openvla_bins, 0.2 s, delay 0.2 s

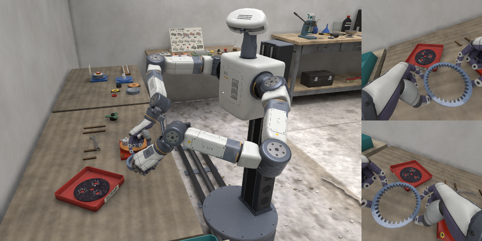R -170 131 1143, 9 99 9, -99 10 -11, 26, tips 13 14 126, 20 77 126, 6 34 76, -9 33 67, -19 34 60. L -137 185 1024, -8 69 72, 94 -18 28, 27, tips 17 -13 125, 22 -76 125, 6 -34 76, -9 -33 67, -20 -35 60. Base. Camera 705, -1 -90 -44

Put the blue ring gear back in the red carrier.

128 128 128 128 128 128 77 129 127 128 128 129 128 128 128 128 128 128 128 128 128 128 128 127 128 127 128 128 18 127 123 127 127 127 128 128 128 128 128 128 128 128 128 128 128 128 128
